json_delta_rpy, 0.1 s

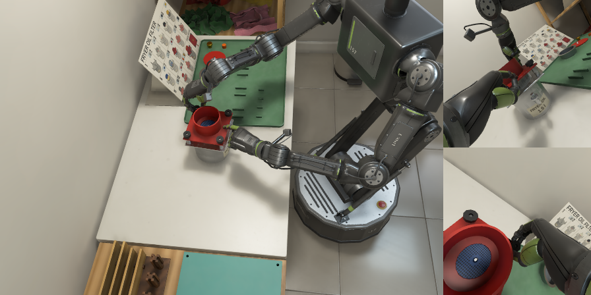R 627 -227 923, 0 0 -100, 82 -58 0, 19, tips 15 30 124, 24 63 125, 6 66 125, -10 43 56, -22 42 51. L 551 -51 875, 29 -51 -81, -40 70 -58, 0, tips 33 -78 95, 29 -110 122, 5 -40 64, -10 -38 58, -22 -37 55. Base. Camera 823 773 2087, -15 -55 -82, -92 38 -9

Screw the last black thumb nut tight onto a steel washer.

{"right": {"position": {"x": 0.6, "y": -0.1, "z": -0.5}, "rotation": {"roll": 0.0, "pitch": 0.0, "yaw": -3.0}, "grip": 0.05}}
